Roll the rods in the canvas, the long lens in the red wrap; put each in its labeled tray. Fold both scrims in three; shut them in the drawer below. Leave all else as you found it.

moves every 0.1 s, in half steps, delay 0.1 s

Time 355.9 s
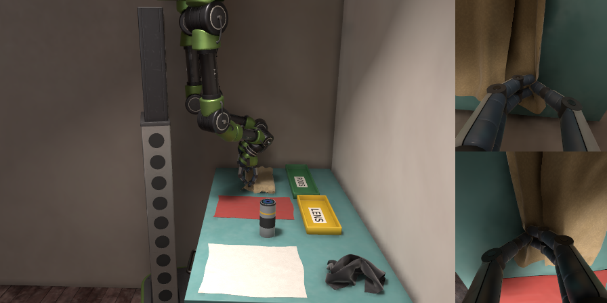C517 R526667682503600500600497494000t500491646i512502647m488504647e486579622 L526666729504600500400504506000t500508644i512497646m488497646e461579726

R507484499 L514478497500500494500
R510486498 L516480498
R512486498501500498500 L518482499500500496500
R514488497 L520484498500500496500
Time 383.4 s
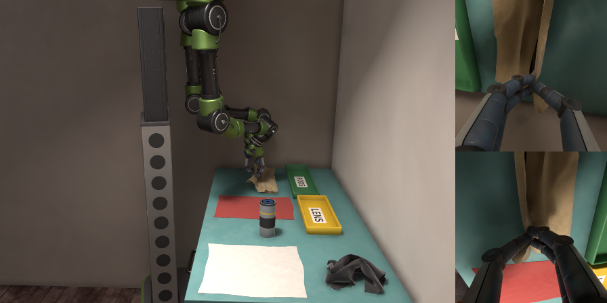C517 R535657681510599499599490494000t500492645i512502647m488504647e487579622 L539655728517599499402517506000t500508644i512497646m488497646e463579726

R523502497 L525502497500500504500
R522504498501500503500 L525506497501500507500
R520506498500500504500 L525508497501500507500
R520510498500500506500 L523510497501500507500
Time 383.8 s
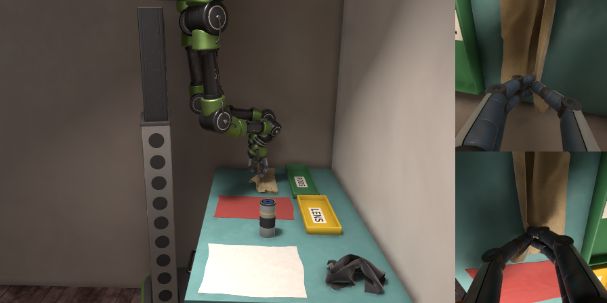C517 R539657681509600499599490494000t500492645i512502647m488504647e490578624 L543656728514599499401514506000t500508644i512497646m488497646e470579726

R520510498500500506500 L520512498500500506500
R519512497501500507500 L520514498499500508500
R516514498501500507500 L518516499501500509500
R516516498501500507500 L516516498501500509500
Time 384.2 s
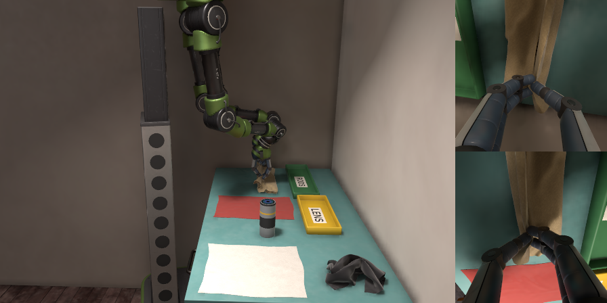C517 R543659681505600500600495494000t500492645i512502647m488504647e494578627 L547659728510600499401510506000t500508644i512497646m488497646e477577726

R513518499500500506500 L513518499501500509500
R512518498500500506500 L512518498501500509500
R507516499 L509514499501500509500
R505512498501500503500 L505512498
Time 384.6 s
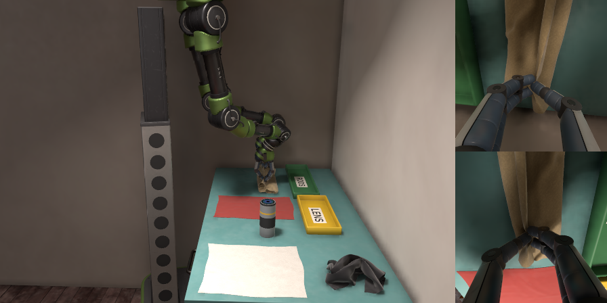C517 R545662681501600500600499494000t500492645i512502647m488504647e498577630 L550662728504600499400504506000t500508644i512497646m488497646e484576726

hold
hold
hold
hold
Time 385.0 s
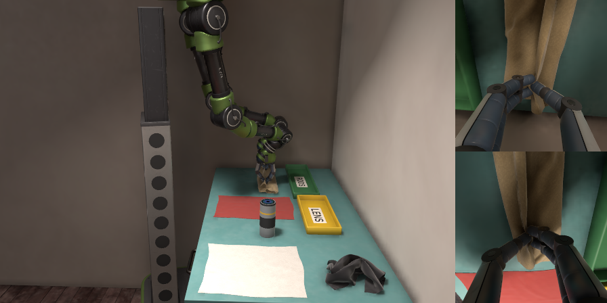C517 R546664681500600500600500494000t500492645i512502647m488504647e499577630 L550663727502600500400502506000t500508644i512497646m488497646e486575726

hold
hold
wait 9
R502500501t500522488i500482491m500482491 L502500501t500481489i500515492m500514492
R504500500t500511493i500494495m500493495 L504500500t500491495i500504496m500504496
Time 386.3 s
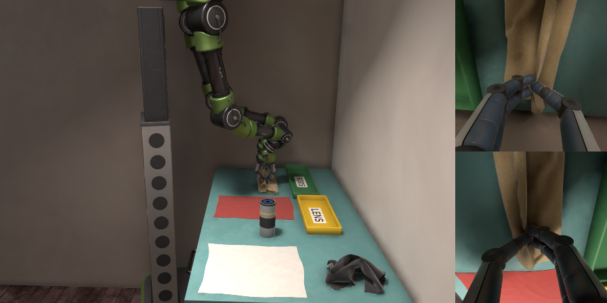C517 R546664681500600500600500494000t500492645i512502647m488504647e499577630 L550663727502600500400502506000t500508644i512497646m488497646e486575726

R507500499t500495499i500510500m500508499 L506500500t500506500i500490500m500490500
R507500499t500487500i500518500m500515499 L507500499t500513502i500483501m500484501
R507500499t500485501i500518500m500516500 L505500498t500516503i500483502m500483502
R507500499t500490501i500512500m500511501 L505500498t500510501i500489501m500489501
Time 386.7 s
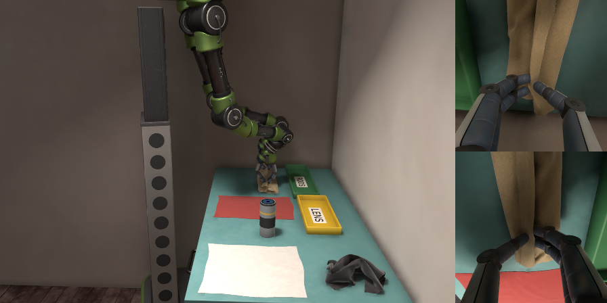C517 R547664681500600500600500494017t500482645i512516646m488516646e500576631 L552664728502600500400502506017t500518645i512484646m488484646e488575726

R507500499t500497500i500504500m500504500 L505500498i500496500m500496500
R507500499m500501500 L507500499t500500499
R506500500 L507500499t500499500
R506500500t500503499i500498499m500498499 L506500500
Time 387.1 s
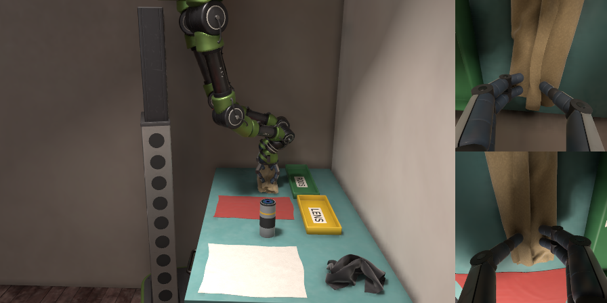C517 R548664680500600500600500494025t500479645i512520646m488520646e501576632 L553664727502600500400502506024t500521645i512480646m488480646e490574726

R504500500t500507498i500495499m500495499 Lt500497499i500503499m500503499
Rt500508498i500494499m500494499 Lt500494498i500506499m500505499
Lm500505499
Rt500502500
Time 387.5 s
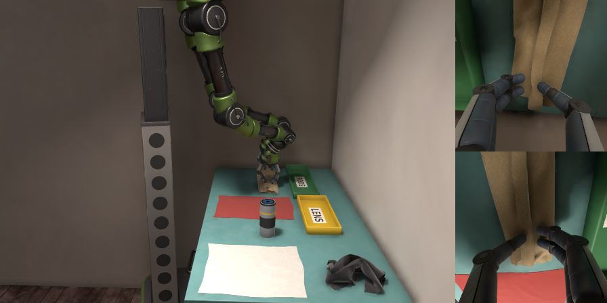C517 R549664681500600500600500494012t500486643i512515645m488515645e502576632 L554664728502600500400502506015t500516644i512484646m488484645e490574726

Lt500500501i500501500m500501500
Rt500498501i500501501m500500501
Rt500498501m500501501 Lt500505502i500495501m500495501
Rt500498501 Lt500505501
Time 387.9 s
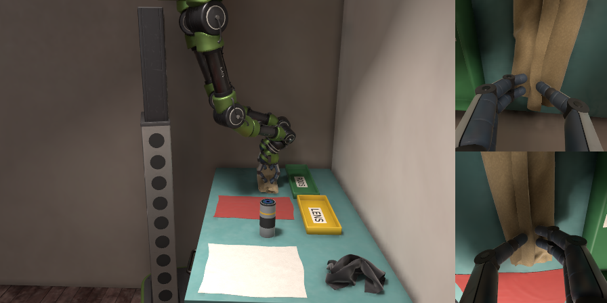C517 R549664681500600500600500494013t500485644i512515646m488515646e502576632 L554664727502600500400502506016t500517645i512485646m488484646e490574726

Ri500501500 Lm500496501
hold
Rt500499501
Rm500501501 Li500499500
Rt500499501 L501498498
R503498499499500497500 L504500500501500498500
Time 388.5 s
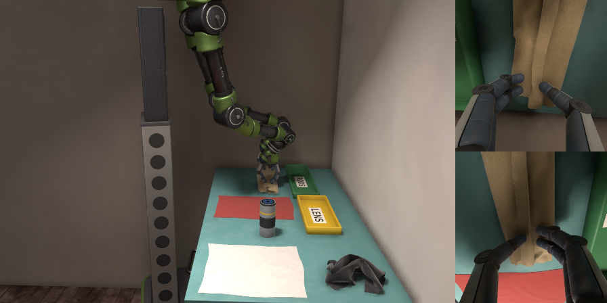C517 R549664681500600500600500494015t500484645i512516646m488516647e502576632 L554664727502600500400502506024t500521645i512480646m488480646e490574726

R509498499500500496500 L507500499500500496500
R512498498499500493500 L509500499500500494500
R513498499499500491500 L512498498500500494500
R513498499499500491500t500495500i500504501m500504500 L512498498500500494500
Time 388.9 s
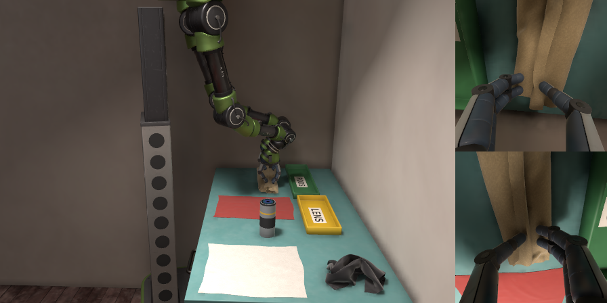C517 R551664680503600500600497494016t500483645i512516646m488516647e502576632 L555664727505600500400505506024t500521645i512480646m488480646e491574726

R513498499t500494500 L513498499499500493500
R514500497500500494500 L513498499499500491500
R516500498499500493500t500497500 L513498499
R516500498499500493500i500501500 L514498497500500494500
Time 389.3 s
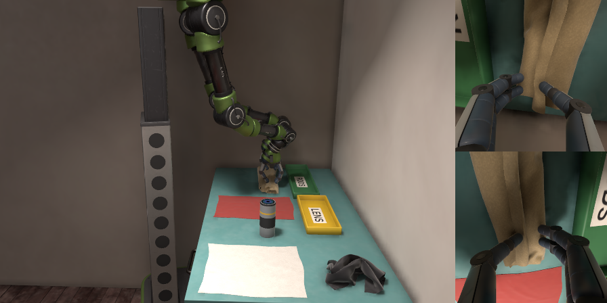C517 R554664680507600499600493494025t500477645i512519647m488520647e502576632 L558664727509600499401509506024t500521645i512480646m488480646e490574726

R516498498 L514498497500500496500
R516498498500500496500 L516498498500500496500
R516498498500500496500t500501500 L516498498500500496500
R516500498500500496500 L516498498500500496500
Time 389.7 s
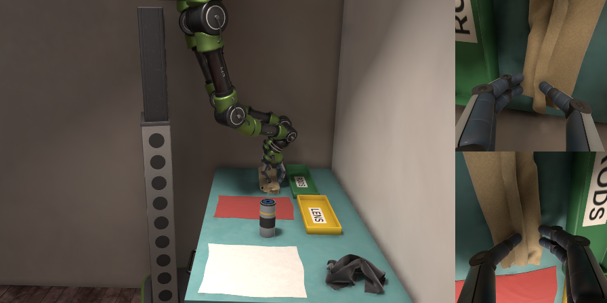C517 R557664680510599499599490494026t500477646i512520647m488520647e503575633 L561664727511599499401511506024t500521645i512480646m488480646e492574726

R516500498500500496500t500502500 L516500498500500496500
R516500498t500502500 L516500498500500496500
R514500497500500496500t500502500 L516500498
R516502498 L515500500500500496500
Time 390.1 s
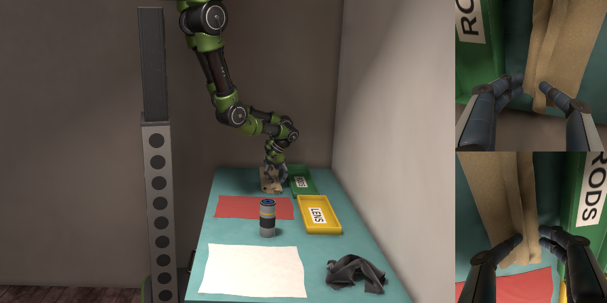C517 R560664680512599499599488494025t500478645i512520647m488520647e504575633 L564664727513599499401513506024t500521645i512480646m488480646e494573726

R516502498 L515502500t500499500
R515502500502500496500t500501500 L515502500
R515504500 L514504497t500499501
R513508499 L514506497
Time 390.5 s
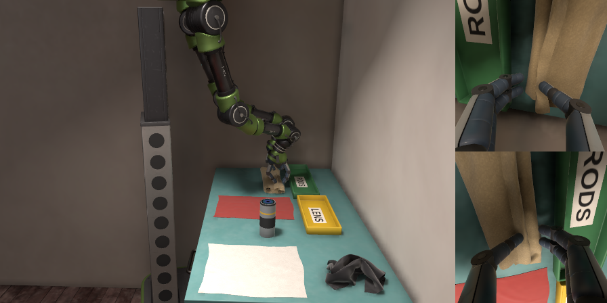C517 R563664680514599499599486494024t500479645i512520647m488520647e506574634 L567664727515599499401515506023t500521645i512480646m488480646e497572726

R513508499 L512506496
L509504499
R505506498
Rt500499501
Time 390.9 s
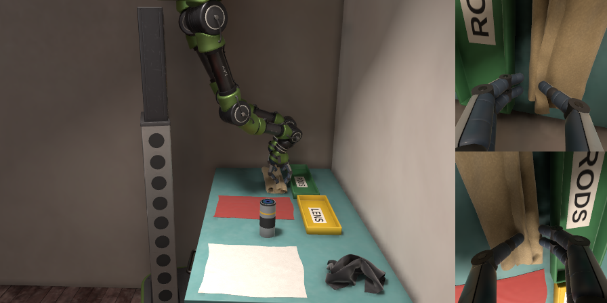C517 R564664680514599499599486494023t500480645i512520647m488520647e508574635 L568665727515599499401515506023t500520646i512480646m488480646e499571726

hold
Rt500498501 Lt500501499
hold
hold
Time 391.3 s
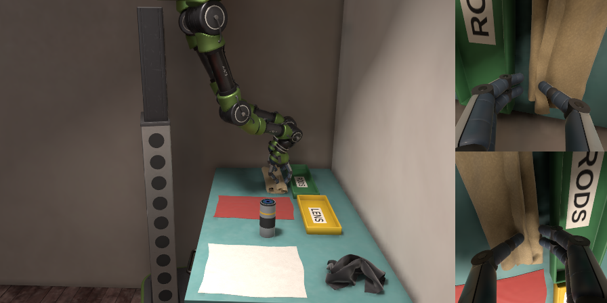C517 R564664680514599499599486494023t500480645i512520647m488520647e508574635 L568665727515599499401515506024t500521645i512480646m488480646e499571726

R499504497 L498498499501500498500
R496502498499500497500 L498496499500500496500
R494500498498500495500t500498502 L496492498500500494500
R493496497499500493500 L494488500499500493500t500500501
R493494497499500493500 L494488500500500494500
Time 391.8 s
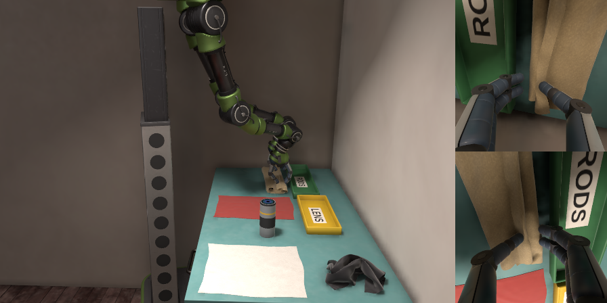C517 R564664680515599499599485494024t500479646i512520647m488520647e506574634 L568665727517599499402517506024t500521645i512480646m488480646e496572726

L494490498500500496500
Rt500499500 L496494498
R497498501501500498500
Rt500500499
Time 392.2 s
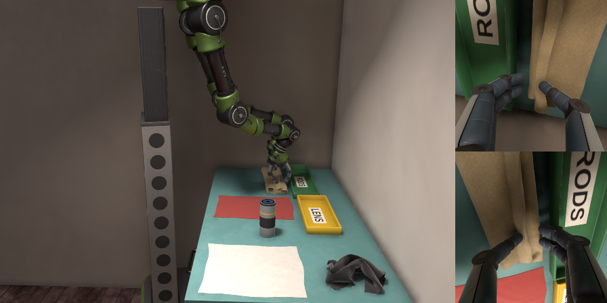C517 R564664679517598498598483494025t500478647i512520647m488520647e505575633 L568663726519598499402519506024t500521646i512480646m488480646e494573726

Rt500501499
R498498499
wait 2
R498498499499500497500 L498498499500500496500
R498496499500500496500 L499498497
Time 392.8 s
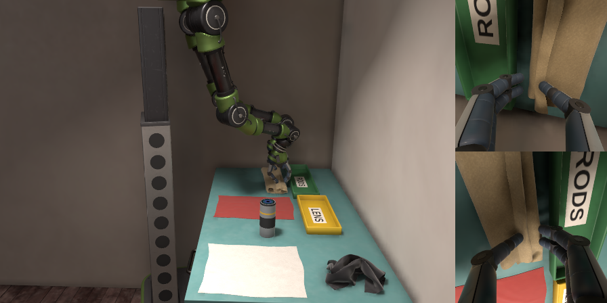C517 R564663680518598499598482494024t500479646i512520647m488520647e504575633 L568663727520598499402520506024t500521646i512480646m488480646e494573726

R497496501499500493500 L499496497500500494500
R500496500501500492500 L499496497500500494500
R500496500499500491500 L501498498500500494500
R501498498501500492500 L503498497499500493500
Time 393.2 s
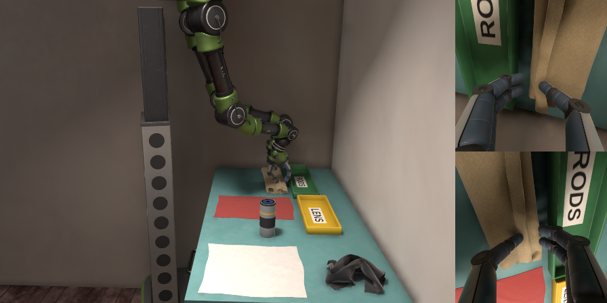C517 R564663680522598498597478494024t500479646i512520647m488520647e502575632 L568663726523597499403523506024t500521646i512480646m488480646e491574726

R504498500 L507498499
R509498499 L509498499
R513498499 L513498499
R518498499 L516500498
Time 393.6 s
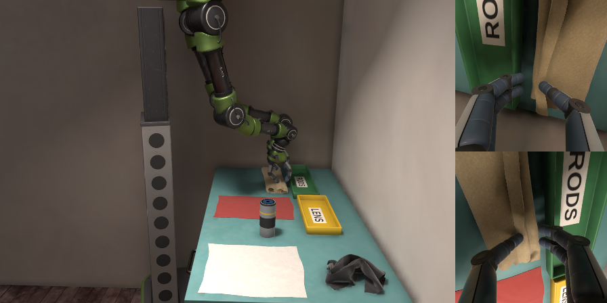C517 R565663680524597499597476494024t500479646i512520647m488520647e502576632 L570663726525597498403525506024t500521646i512480646m488480646e492574726

R520498498 L518500499
R520498498 L516500498
R519500497498500499500 L514498497
R518498499 L514498497
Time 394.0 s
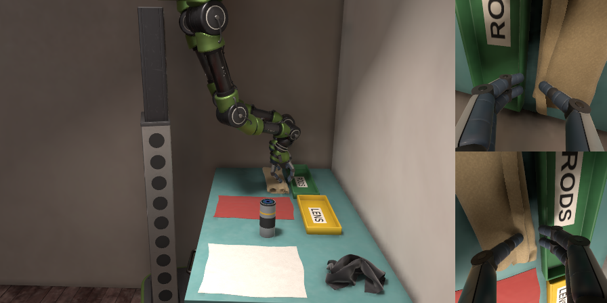C517 R569663680524597499597476494024t500479646i512520647m488520647e505575633 L573663726525597498403525506024t500521646i512480646m488480646e496572726

R516500498 L514500497t500500499
R516500498 L515500500
R516500498 L515500500
R516500498 L513498499
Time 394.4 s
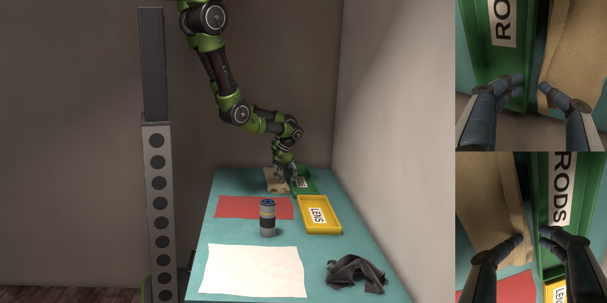C517 R572663679524597498597476494024t500479646i512520647m488520647e508574635 L576663726525597498403525506024t500521645i512480646m488480646e499571726

R512500498
L505498498
hold
hold
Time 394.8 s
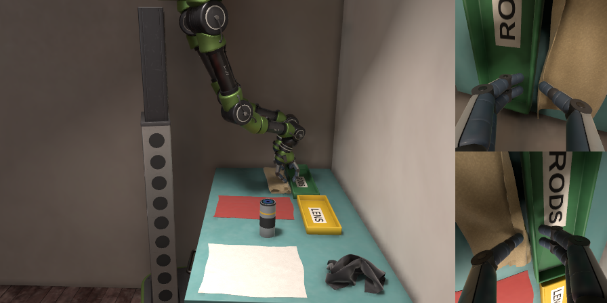C517 R574663679524597498597476494024t500479646i512520647m488520647e509573635 L577663726525597498403525506024t500521645i512480646m488480646e501570725

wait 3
R498494499t500502500i500498500m500498500 L498492499t500499500i500502500m500502500
R498488499t500504499i500497499m500497499 L498488499t500498500
R499480497t500501500i500499500m500499500 L498482499502500501500t500492497i500507498m500507498
R496476494501500503500t500501500i500499500 L497478497501500503500t500498500i500502500m500502500
